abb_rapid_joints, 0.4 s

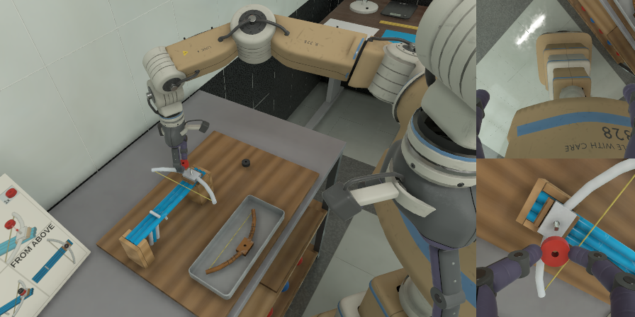R joints 105 41 -128 55 -72 24 33, 459 -490 174, 0 0 -100, 33 95 0, 24, tips 0 -21 145, 0 20 146. L joints 169 -2 -122 88 -54 79 -86, 276 68 517, 0 0 -100, 0 -100 0, 126, tips 0 75 146, 0 -74 147. Torso joints 565. Base. Camera 456 199 848, -15 -69 -71, -96 27 -5
T_ROB_R: MoveAbsJ [104.8,41.5,-127.6,55.3,-72.3,24.3,33.2], vmax, fine, tool0;
T_ROB_R: g_MoveTo 24.2;
T_ROB_R: Set_thumb [0.0,-21.1,145.5];
T_ROB_R: Set_index [0.0,19.7,146.2];
T_ROB_L: MoveAbsJ [169.0,-2.4,-121.8,88.2,-53.9,79.3,-85.6], vmax, fine, tool0;
T_ROB_L: g_MoveTo 126.1;
T_ROB_L: Set_thumb [0.0,74.6,146.0];
T_ROB_L: Set_index [0.0,-74.0,146.6];
Set_torso [565.0];
Set_base [0.0,0.0,0.0];

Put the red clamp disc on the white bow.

T_ROB_R: MoveAbsJ [105.7,45.1,-125.3,62.5,-72.7,20.3,36.3], vmax, fine, tool0;
T_ROB_R: g_MoveTo 9.4;
T_ROB_R: Set_thumb [0.0,-13.3,143.0];
T_ROB_R: Set_index [0.0,7.8,142.4];
T_ROB_L: MoveAbsJ [169.0,-2.4,-121.7,88.2,-53.9,79.3,-85.5], vmax, fine, tool0;
